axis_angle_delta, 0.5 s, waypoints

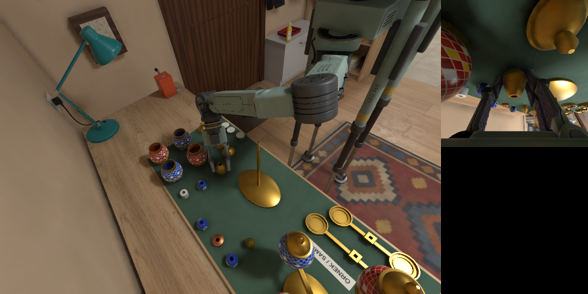R 705 -90 39, 30 46 -84, -84 55 0, 44. Base. Camera 926 312 664, -34 -57 -75, -76 63 -14

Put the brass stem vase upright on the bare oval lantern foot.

position: -1.5 4.5 17.8; gripper: 3.5
base: 0.0 0.0 0.0
